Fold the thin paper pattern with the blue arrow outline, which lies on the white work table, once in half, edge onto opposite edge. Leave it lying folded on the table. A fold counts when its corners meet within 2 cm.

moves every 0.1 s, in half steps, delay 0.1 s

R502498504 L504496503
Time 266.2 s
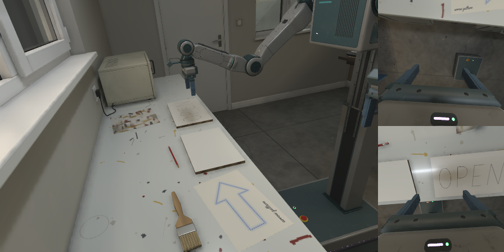C527 R490597543500600500477500597110e572576562 L604578370500600500478500598110e695528364

L488502507499500507500
L464510513496498518500
L441518521495496523500
L423526526495494521500
L411530532496494518500
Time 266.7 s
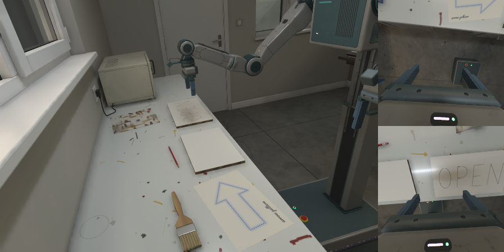C527 R490597543500600500477500597110e572576562 L596580372490599498476500597110e690544367

L396538538497494515500
L382544543496492514497
L375550547497492511500
R502498504 L373554551499492510500
L375558550501492506500
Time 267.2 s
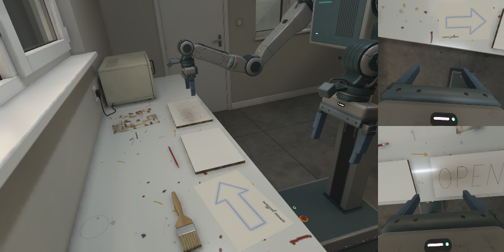C527 R490597543500600500477500597110e572576562 L573590379481598496471499596107e663579387

L378562548500492504500
L382568546500492500500
L385572544501492497500
L387578543502492495500
L391582543502492492500
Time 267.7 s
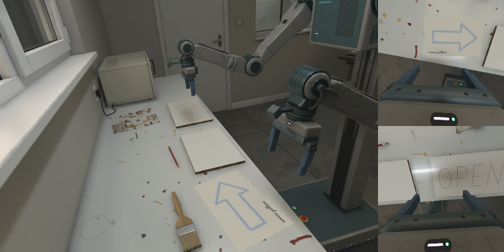C527 R490597543500600500477500597110e572576562 L551602387481598496466497594107e642589406

L405582538502492487500
L421576534503492485500
L439564526505494479500
L459550520506496474500
L477532512504498478500
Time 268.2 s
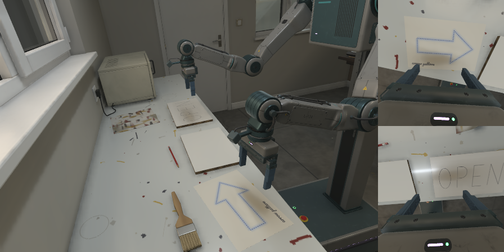C527 R490597543500600500477500597110e572576562 L534618394492600499461498592107e622588422

hold
hold
hold
hold
hold
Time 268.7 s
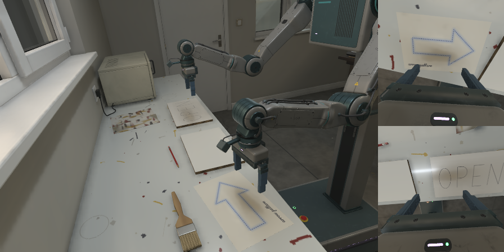C527 R490597543500600500477500597110e572577562 L531621395500600500460500592107e615584425

L501498502
hold
hold
L504494503
hold
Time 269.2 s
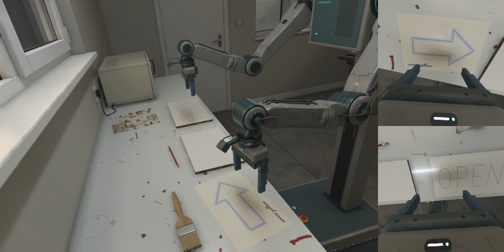C527 R490597543500600500477500597110e572576562 L531621395500600500460500592107e615584425

hold
hold
hold
L485516494
L468538488
L452562483
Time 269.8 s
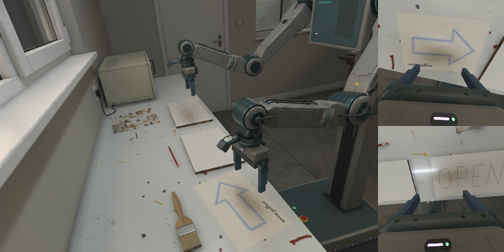C527 R490597543500600500477500597110e572576562 L530622394500600500460500592107e614583425

L448578480
L457576484501502502500
L472566490
L488546495
L497530499
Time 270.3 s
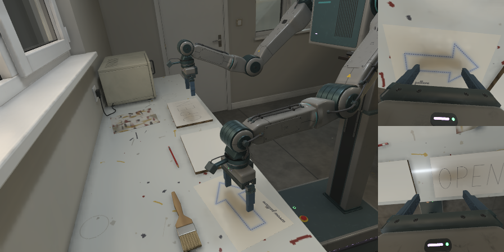C527 R489598543500600500477500597110e572576562 L522636391500600501461500592107e606575425

hold
hold
hold
hold
hold
L503500501
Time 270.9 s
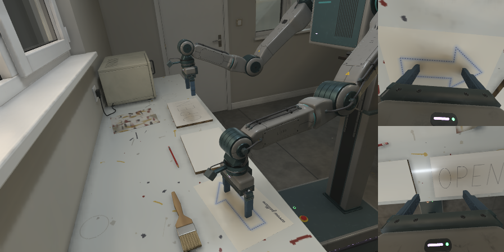C527 R490597543500600500477500597110e572576562 L521640390500600500461500592107e605574426

L504502503
L504504503
hold
L511502499
L525502496502504499500
L546504489502506499500
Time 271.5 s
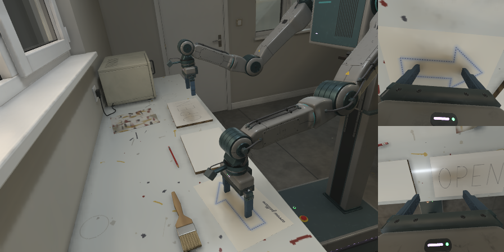C527 R490597543500600500477500597110e572576562 L521640390500600500461500592107e606575426

L570504482502510499500
L586504478502512499500
L597504477503514501497
L599504476502516499500
L600504475502516499500
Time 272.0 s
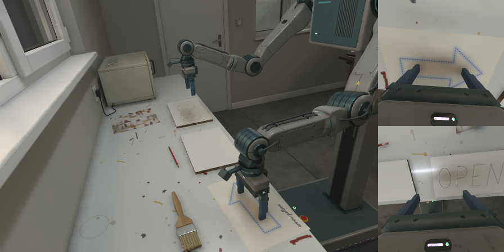C527 R490597543500600500477500597110e572576562 L533640387500600499467501595107e617584423

L591506478504514498509
L578506480502512499500
L557506487
L535506493
hold
